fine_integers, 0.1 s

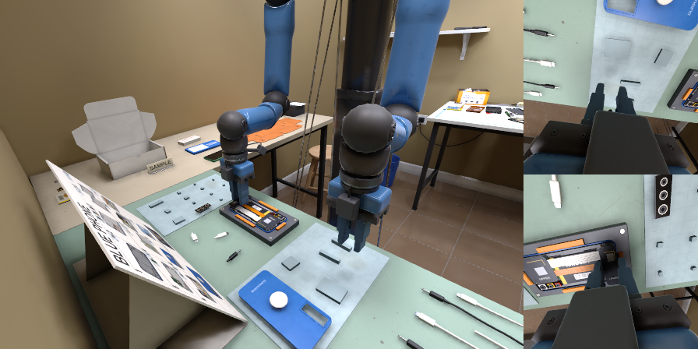R 436 -77 845, 0 -1 -100, -1 -100 1, 25. L 451 282 903, 0 0 -100, -1 -100 0, 23. Base. Camera 834 442 1252, -61 -64 -46, -70 71 -6
43586,-7712,84502,31361,-150,-45,2496,45133,28233,90306,31386,-83,-30,2296,0,0,0

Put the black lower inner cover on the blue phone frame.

43468,-7392,84080,31406,-139,-66,1929,45172,28195,90294,31388,-84,-34,2296,2,3,1
